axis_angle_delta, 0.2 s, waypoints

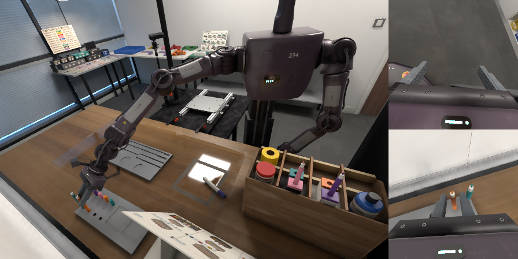R 568 -803 994, 60 -48 -64, -62 -78 0, 28. L 18 271 615, -20 66 -72, 71 60 36, 110. Base. Camera 906 -270 1576, -79 -13 -60, -9 99 -10

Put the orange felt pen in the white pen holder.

right position: 0.0 0.1 0.0; rotation: -1.00 -0.05 0.02 0.1; gripper: 0.0
left position: 0.0 0.0 0.0
base: 0.0 0.0 0.0
